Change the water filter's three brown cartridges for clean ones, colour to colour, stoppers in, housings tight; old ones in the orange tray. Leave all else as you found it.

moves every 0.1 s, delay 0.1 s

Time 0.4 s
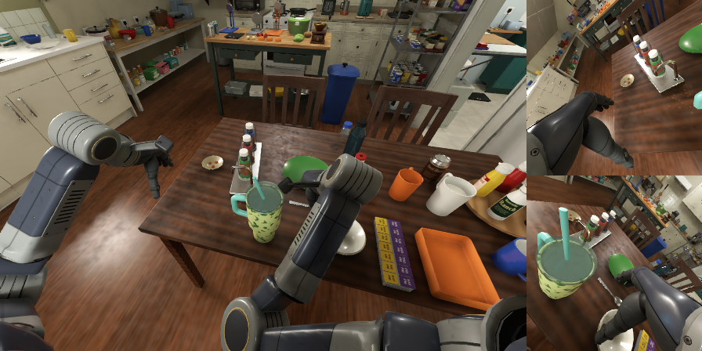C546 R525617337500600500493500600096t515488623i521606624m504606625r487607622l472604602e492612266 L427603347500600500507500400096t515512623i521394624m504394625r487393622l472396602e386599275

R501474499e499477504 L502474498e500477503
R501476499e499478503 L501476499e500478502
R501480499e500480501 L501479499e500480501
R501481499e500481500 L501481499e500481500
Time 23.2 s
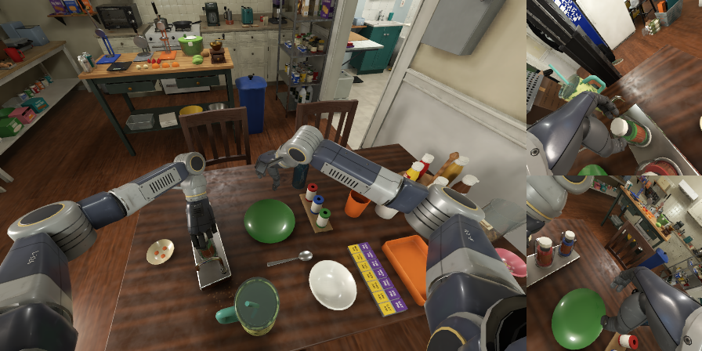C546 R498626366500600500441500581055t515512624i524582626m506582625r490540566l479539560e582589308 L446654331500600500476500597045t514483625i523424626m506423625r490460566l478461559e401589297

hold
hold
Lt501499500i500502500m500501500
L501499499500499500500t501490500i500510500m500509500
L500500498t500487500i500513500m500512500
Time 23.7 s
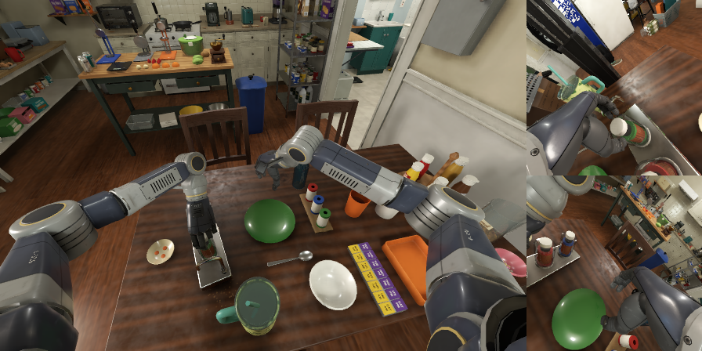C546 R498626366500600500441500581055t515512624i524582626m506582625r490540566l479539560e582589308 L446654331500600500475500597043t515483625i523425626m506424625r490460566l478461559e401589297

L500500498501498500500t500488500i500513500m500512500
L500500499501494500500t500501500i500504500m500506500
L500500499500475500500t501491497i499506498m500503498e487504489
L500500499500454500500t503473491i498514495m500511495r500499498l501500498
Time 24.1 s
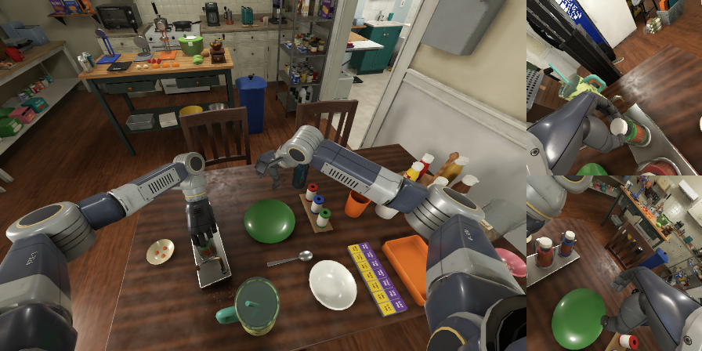C546 R498626366500600500441500581055t515512624i524582626m506582625r490540566l479539560e582589308 L446654331500600500466500594028t514477625i524434626m506434626r490460566l478461559e398590295

L499500499500445500500t506458482i497521492m499517491r500500497
L500499499500444500500t507456479i496523491m499520490r500500497l501500497e470518456
L500499499500443500500i496523491m499521490r500500497
L500499498500443500500t508457480r500500497l500500498e477516450
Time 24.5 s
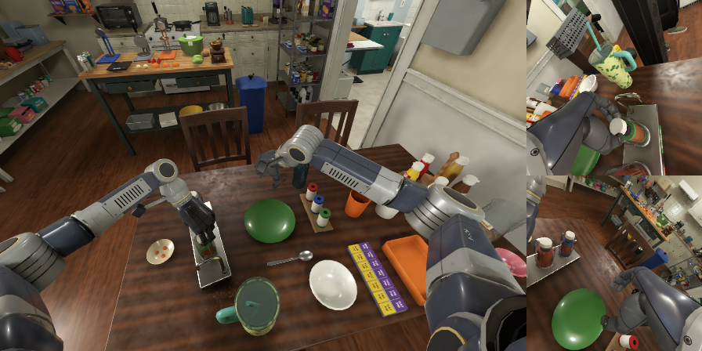C546 R499626366500600500441500581055t515512624i524582626m506582625r490540566l479539560e583589308 L446654331499600500408500539024t513474624i524435626m506434625r490460563l479460557e385597275

L500499498500444500500r500500497l500500498
L500500498500446500500i495523490m498522489r500500497l500500498e487510456
L500500498500450501500t511457479l500499498
L500500498500455501500r500499497l500499498
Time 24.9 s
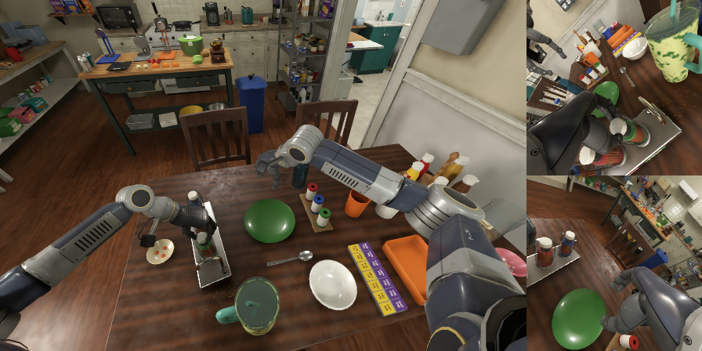C546 R498626366500600500441500581055t515512624i524582626m506582625r490540566l479539560e582588308 L446654331500600499410500457023t511473624i526436625m509434625r491460559l479460554e379602256

L500500498500456501500
L501500497500456501500t512457479m496523489l500499498e516528482
L501500497500455501500r499499499
L501500498500451501500
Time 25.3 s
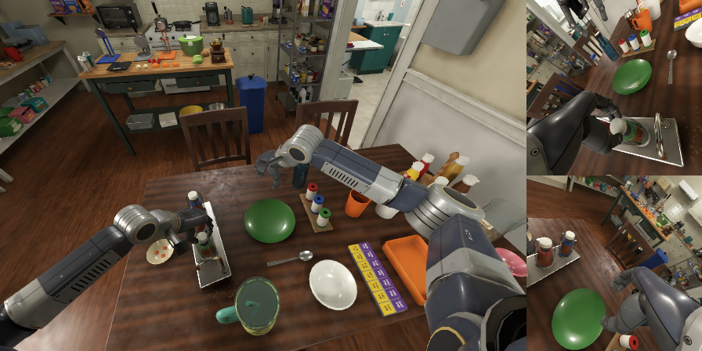C546 R499626366500600500441500581055t515512624i524582626m506582625r490540566l479539560e583589308 L446654331500600500457500410023t512473624i526436625m507434625r491459557l478459552e386613248

L501499498500446501500
L501499498500444501500t510457479i495524490r500498499e550537518
L501499498500445501500
L501499498499446501500e543515537
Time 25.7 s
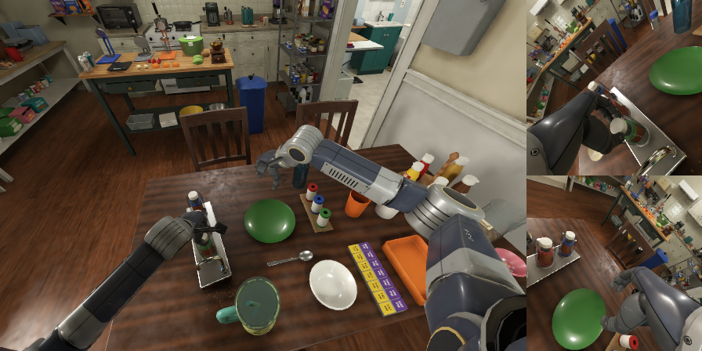C546 R499626367500600500441500581055t515512624i524582626m506582625r490540566l479539560e582589308 L446653331501600500536500407023t515474624i526436625m505435625r490457556l478459551e406629253

L501499498499447501500
L502499498500460501500
L502499499500481501500i493524490m500520490
L502499499
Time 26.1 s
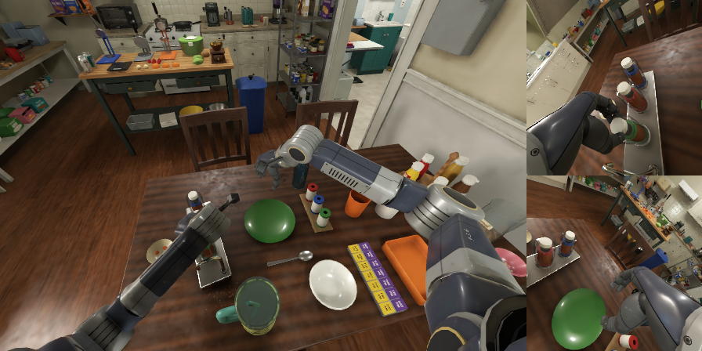C546 R498626367500600500441500581055t515512624i524582626m506582625r490540566l479539560e582589308 L445653331501600501586500448023t516474624i527436625m505435625r490457556l478459551e417631265

hold
hold
L501499499500500500500
hold
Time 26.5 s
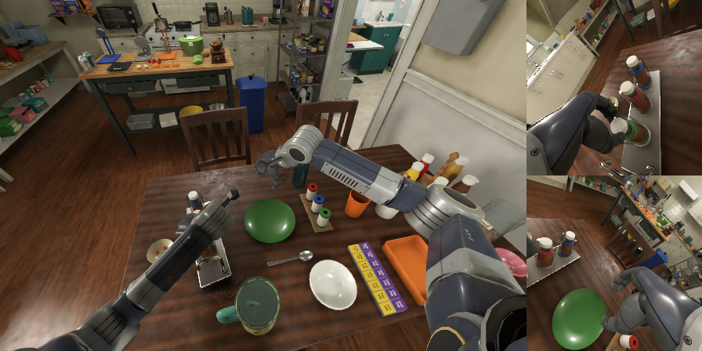C546 R499626367500600500441500581055t515512624i524582626m506582625r490540566l479539560e583589308 L446653331501600500587500450024t517474624i525435626m506435625r490457556l478459551e418631265

hold
hold
Lt504472491i496516495m499513495
L502499500499502501500t501495499i499503499m500502499
L503499499499503501500t500501500i500499500m500499500
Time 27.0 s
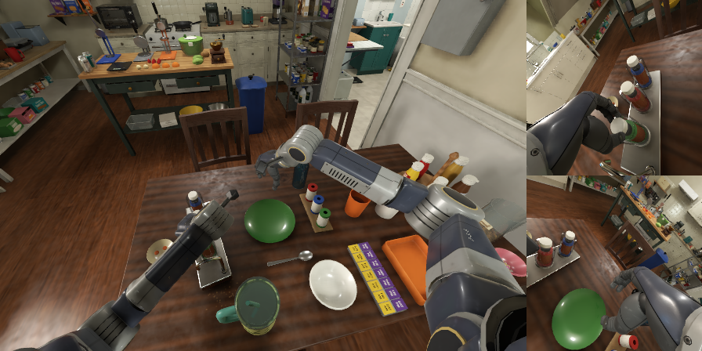C546 R499626367500600500441500581055t515512624i524582626m506582625r490540566l479539560e582589308 L445653331501600501587499450024t517474624i525435626m506435625r490457556l478459551e417631266

L502499499500506501500t500502500i501498500m501497500
L501500499500524500500t500503500i500497500m500497500
L501500499499543500500t500505500i500495500m500495500r500501501l500501501e476501468
L501499498500551500500t499508499i499491499m500489499r500501502l501502503e467495464
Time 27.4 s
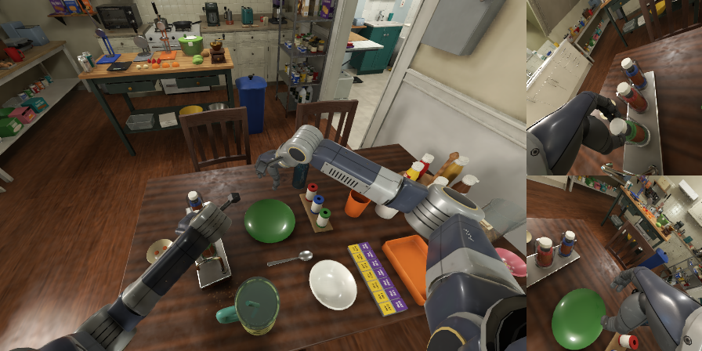C546 R498626367500600500441500581055t515512624i524582626m506582625r490540566l479539560e582589308 L446653331501600500571499429031t516477625i525431626m506431626r490457556l478459551e412631257

L500499498501553500500t499506499r500502506l501502505
L499500499500555500500t499503500m500496500r500501504e454475476
L499500499500556500500i499499500r500501507
L499500499500554500500t500499500r500501505l500500502
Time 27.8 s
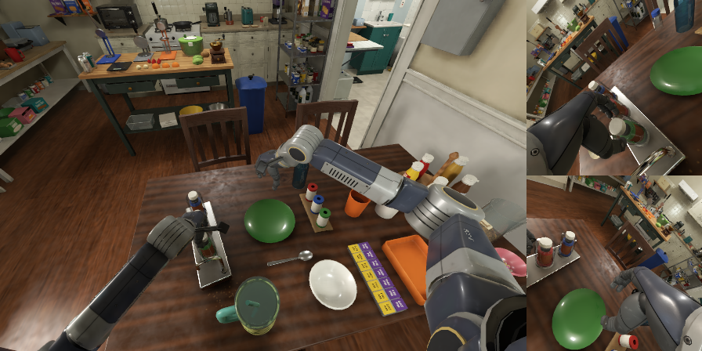C546 R498626367500600500441500581055t515512624i524582626m506582625r490540566l479539560e582589309 L446653331500600499496499400046t515484624i525423625m506422625r490459561l479461556e393621247

L499500499500550500500t500499500m500501500r500501503
L499499499500547499500r500500502l500500502
L500499500500547499500r500500501l500500502
L500498501500548499500
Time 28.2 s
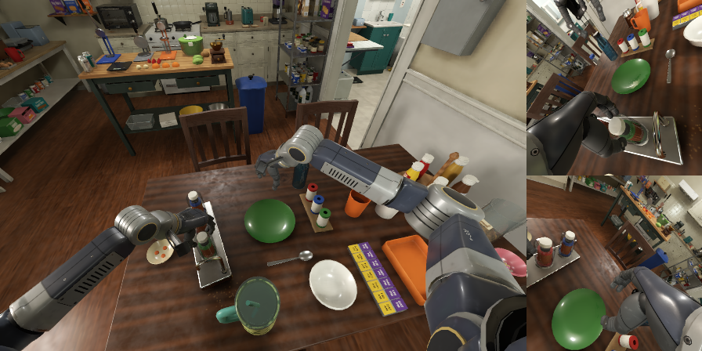C546 R499626367500600500441500581055t515512624i524582626m506582625r490540566l479539560e582589308 L446654331499600500428499430045t515483624i524424625m506423625r490460566l479461558e380604253

L500498501500550500500
L501498500500553500500
L501499500500555499500
L501499500500556499500
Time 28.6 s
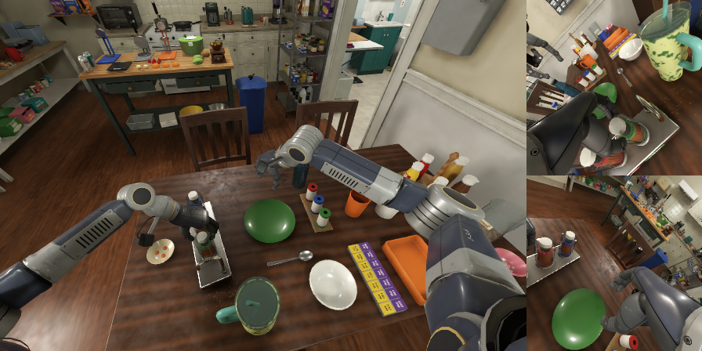C546 R499626367500600500441500581055t515512624i524582626m506582625r490540566l479539560e583589308 L446654331499600500400499501044t515483624i524424625m506423625r490460566l478461559e383599271

L501499499500557500500e526481552
L501499499500557500500
L501499499500557500500e534481544
L501499499501555500500
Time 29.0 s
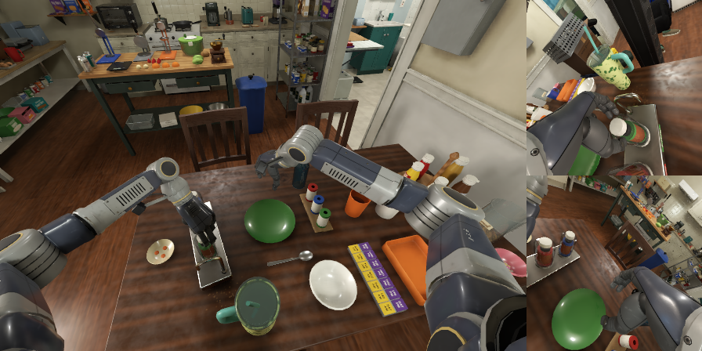C546 R499626366500600500441500581055t515512624i524582626m506582625r490540566l479539560e582588308 L446653331500600500436500577044t515483624i524424625m506423625r490460566l478461559e396591292

L500499499501537500500
L500499499500514500500
hold
hold
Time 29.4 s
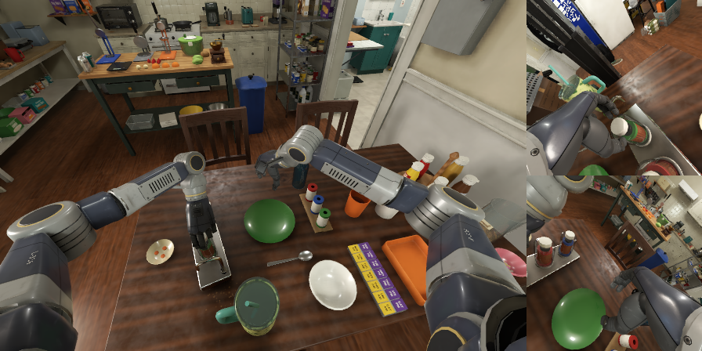C546 R498626366500600500441500581055t515512624i524582626m506582625r490540566l479539560e582589308 L446653331500600500476500597044t515483624i524424625m506423625r490460566l478461559e401589297

hold
hold
Lt500494500i500506500m500507500
L500500498500499501500t500488500i500512500m500512500
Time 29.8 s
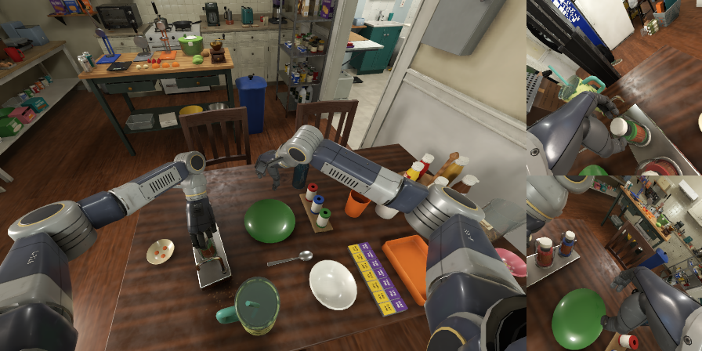C546 R498626366500600500441500581055t515512624i524582626m506582625r490540566l479539560e582589308 L446653331500600500475500597042t515482624i524425625m506425625r490460566l478461559e401589297

L500500498500498500500i500512500m500512500
L500500499500494500500t500490500i500510500
L500500499500475500500t500500499i500501500m500501500e487504489
L500500499501454500500t502484495i498507497m500508496r500500498l501500499
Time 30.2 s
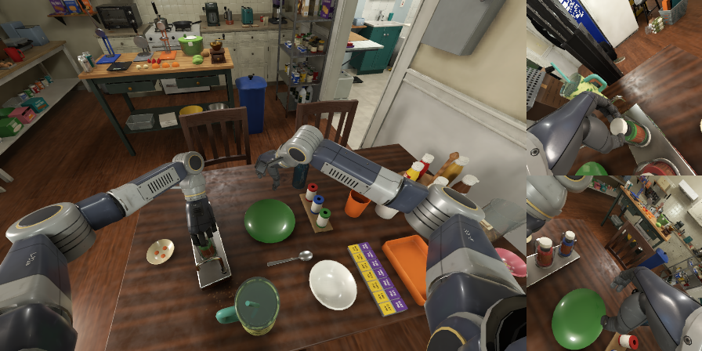C546 R498626366500600500441500581055t515512624i524582626m506582625r490540566l479539560e582589308 L446653331500600500459500591027t514476625i525434626m506433626r490460566l478461559e398589295

L500500499500445500500t505467487i497515494m499516492r500500497l501500497e469517462
L500500499500443500500t506457481i497521492m499521490
L500499498500443500500r500500497l501500497e472516452
L500499498501443500500t507458481i497522492m499521490r500500497
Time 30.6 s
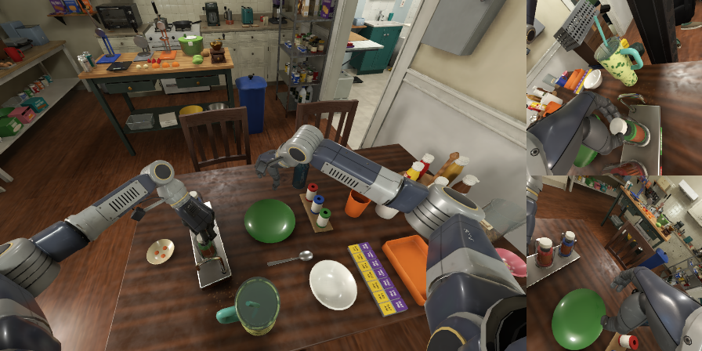C546 R499626366500600500441500581055t515512624i524582626m506582625r490540566l479539560e583589308 L446653331499600500404499528024t513474624i525435625m507434625r490460563l479461556e385597276

L500500498500444500500i496521492r500500497l500500498
L500500498500446500500t509458480r500500497l500500498e488511456
L500500498500450500500
L500500498500454500500t510458480m499522489r500499497l500499498
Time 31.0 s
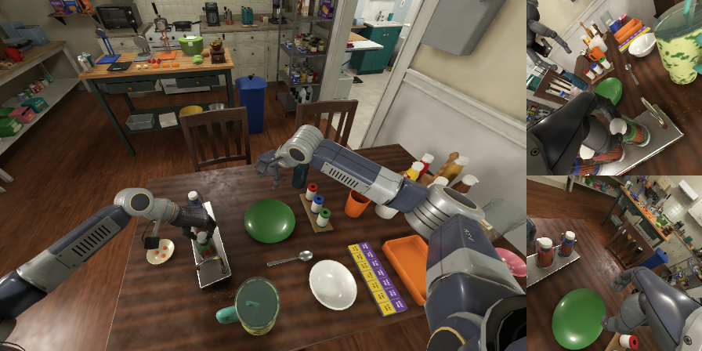C546 R499626367500600500441500581055t515512624i524582626m506582625r490540566l479539560e582589308 L446653331500600499414500449023t512473624i525436625m507434625r491460560l479461554e379602256

L501500498500456500500
L501500498500456501500
L501500497500455501500t511458480m496523489r499499499l500499499
L502500498500451501500
